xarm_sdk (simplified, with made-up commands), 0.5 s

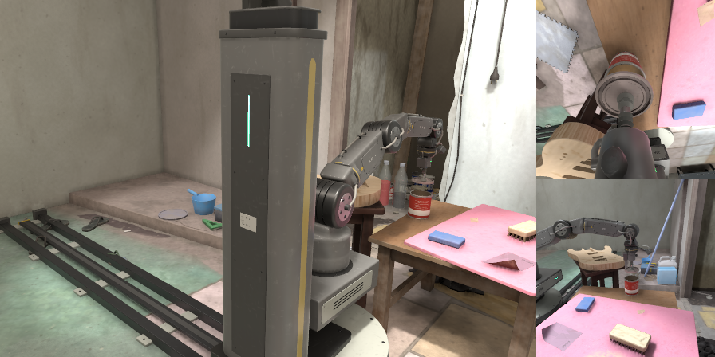R 716 4 527, 0 0 -100, 0 -100 0, 0. Base. Camera -830 -579 962, 73 63 -27, 66 -75 2
arm.set_servo_cartesian([716.3, 4.1, 526.8, 179.8, 0.2, -0.2])
arm.set_gripper_position(0)
base.move(0.0, 0.0, 0.0)

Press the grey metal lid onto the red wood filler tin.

arm.set_servo_cartesian([713.8, 2.9, 488.6, 179.7, 0.2, -0.2])
